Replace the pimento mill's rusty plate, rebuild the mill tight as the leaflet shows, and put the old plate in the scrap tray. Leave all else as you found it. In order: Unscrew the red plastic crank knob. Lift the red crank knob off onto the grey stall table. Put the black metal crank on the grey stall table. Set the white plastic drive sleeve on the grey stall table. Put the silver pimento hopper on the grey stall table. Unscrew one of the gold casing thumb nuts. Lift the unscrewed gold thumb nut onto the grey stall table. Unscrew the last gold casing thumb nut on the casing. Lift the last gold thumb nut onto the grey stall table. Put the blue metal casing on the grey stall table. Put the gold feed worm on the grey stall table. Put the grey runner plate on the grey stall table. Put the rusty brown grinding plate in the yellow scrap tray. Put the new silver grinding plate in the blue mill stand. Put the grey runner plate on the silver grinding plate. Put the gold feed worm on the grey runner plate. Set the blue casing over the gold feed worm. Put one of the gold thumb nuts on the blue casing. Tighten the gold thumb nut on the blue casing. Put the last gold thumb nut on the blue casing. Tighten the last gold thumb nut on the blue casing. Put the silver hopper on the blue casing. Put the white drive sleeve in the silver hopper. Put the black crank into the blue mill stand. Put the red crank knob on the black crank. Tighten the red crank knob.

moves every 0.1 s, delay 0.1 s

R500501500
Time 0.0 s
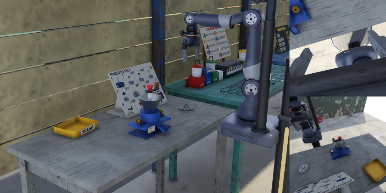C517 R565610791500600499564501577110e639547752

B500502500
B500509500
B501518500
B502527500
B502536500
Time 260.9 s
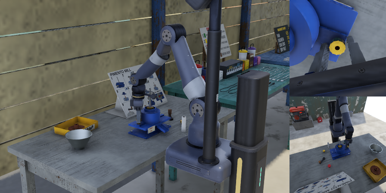C517 R491681734500600500507500400037e533560696

R500501500500442500500
R500501500500441500500
R501501500500442500500
R501500500500442500500
R500500500500443499500
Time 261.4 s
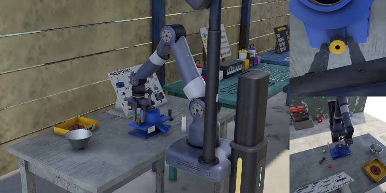C517 R490680734500600500592500461037e533560696

R500501500500442499500
R500501500499441500500
R501501500499442500500
R501501500500443500500
R500501500500442500500
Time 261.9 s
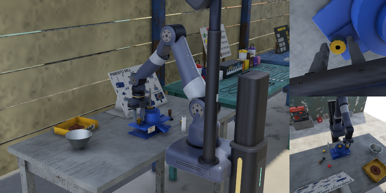C517 R490680734500600500577500564037e533560696

R500500500500442500500
R500500500500441500500
R501500500500442500500
R501501500500442499500
R500501499500446499463
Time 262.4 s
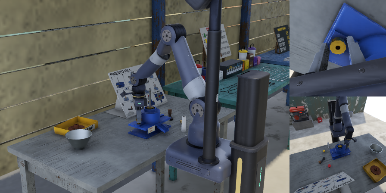C517 R490680734499600500478500598037e533560696

R500501500500467500500
R500500500500488500500
hold
R501500500500504500500
R501500500500525500500
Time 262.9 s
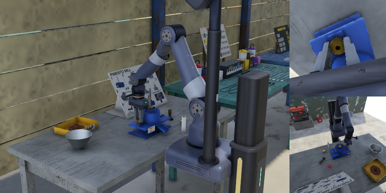C517 R490680734500600500432500573025e533560696

R501501500500546500500
R501501500501556500500
R501501500501558500500
R501501499501558500500
R501501499501558500500
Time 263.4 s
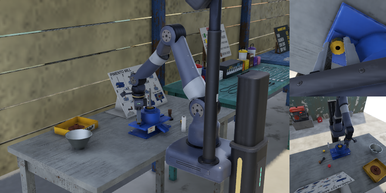C517 R490681734500600500505500600025e532560696

R501501499501558500500
R501501499501559500500
R501501499501558500500
R501501499501557500500
R501501499501558500500
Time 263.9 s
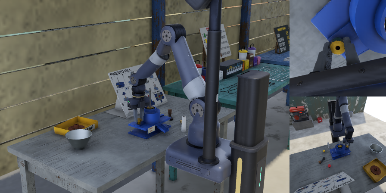C517 R490681734500600500591500541025e533560696

R501501499501558500500
R500501499501559500500
R500501499501558500500
R500501499501558500500
R500501499501559500500
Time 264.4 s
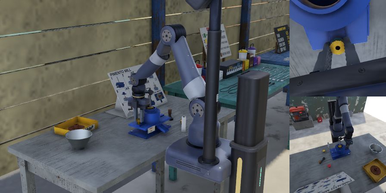C517 R490681734500600500578500438025e533560696

R500501499501559500500
R500501499501558500500
R500501499501559500500
R500501499501555500500
R500501499501534500500
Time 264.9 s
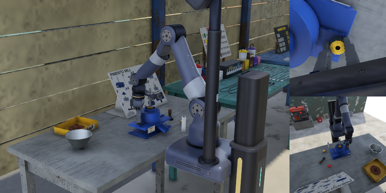C517 R491681734500600499479499402025e533560696

hold
hold
hold
R500500500500500500512
hold
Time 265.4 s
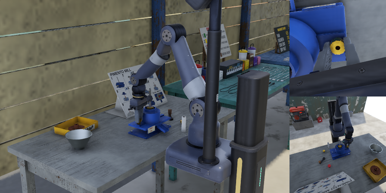C517 R491681734500600499451499413025e533560696

hold
hold
R500501500501486500500
R500501500500463500500
R500501499500447499500
